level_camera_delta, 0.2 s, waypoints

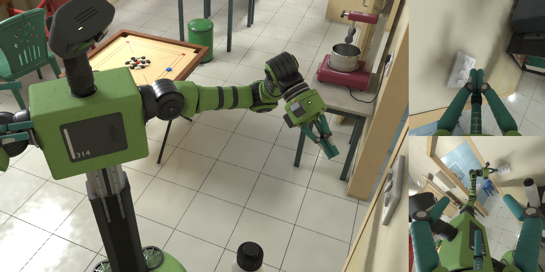R -339 457 587, 95 7 32, 31 8 -95, 102. L 284 607 635, 46 52 -72, -89 29 -35, 2. Camera 1990, 0 66 75, 100 1 0

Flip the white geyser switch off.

R500500500 L535528475509476498498
